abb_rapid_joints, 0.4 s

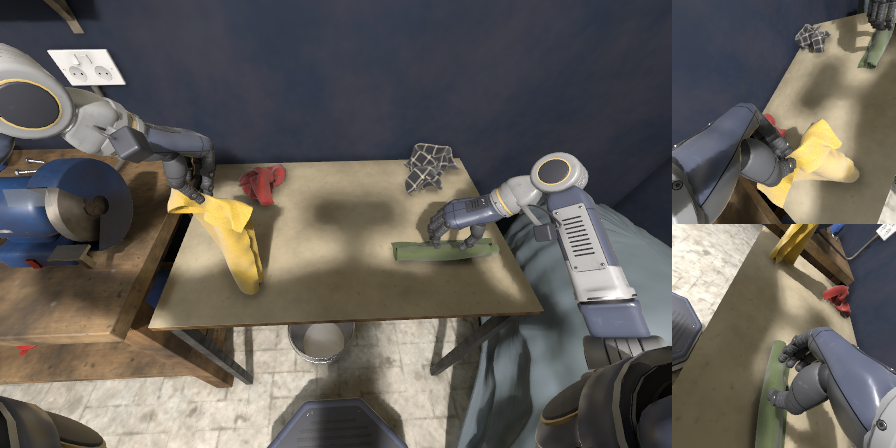R joints 64 54 -58 86 83 -99 -63, 455 -286 901, -1 0 -100, 25 97 0, 40, tips 15 19 125, 21 74 125, 4 74 125, -12 75 122, -28 77 109. L joints 67 99 -68 107 100 -71 10, 460 198 1087, 0 -1 -100, -82 57 0, 0, tips 14 -30 124, 18 -44 123, 3 -46 125, -13 -47 121, -27 -49 109. Torso joints 546. Base. Head -3 50. Camera 111 -4 1403, 64 -3 -77, -5 -100 0
T_ROB_R: MoveAbsJ [63.5,53.7,-57.8,86.0,83.4,-98.5,-62.7], vmax, fine, tool0;
T_ROB_R: g_MoveTo 40.2;
T_ROB_R: Set_thumb [15.0,18.9,124.6];
T_ROB_R: Set_index [20.9,74.2,125.4];
T_ROB_R: Set_middle [4.0,74.0,125.0];
T_ROB_R: Set_ring [-12.3,75.2,121.8];
T_ROB_R: Set_little [-27.5,76.9,109.0];
T_ROB_L: MoveAbsJ [66.6,99.0,-67.8,106.7,99.9,-71.4,9.7], vmax, fine, tool0;
T_ROB_L: g_MoveTo 0.2;
T_ROB_L: Set_thumb [13.8,-29.8,123.6];
T_ROB_L: Set_index [17.9,-44.2,123.1];
T_ROB_L: Set_middle [3.2,-45.7,124.9];
T_ROB_L: Set_ring [-12.6,-47.2,121.5];
T_ROB_L: Set_little [-27.2,-49.2,109.5];
Set_torso [546.0];
Set_base [0.0,0.0,0.0];
Set_head [-3.1,49.9];

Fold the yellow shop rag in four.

T_ROB_R: g_MoveTo 40.1;
T_ROB_R: Set_thumb [14.6,19.1,124.5];
T_ROB_R: Set_index [20.9,74.1,125.4];
T_ROB_R: Set_ring [-12.0,74.7,122.3];
T_ROB_L: MoveAbsJ [73.5,100.3,-66.9,111.2,96.3,-72.1,20.1], vmax, fine, tool0;
T_ROB_L: g_MoveTo 0.0;
T_ROB_L: Set_thumb [16.8,-49.5,117.5];
T_ROB_L: Set_index [19.3,-36.4,119.8];
T_ROB_L: Set_middle [4.4,-41.3,122.7];
T_ROB_L: Set_little [-27.1,-49.6,109.5];
Set_base [-0.1,0.2,0.0];
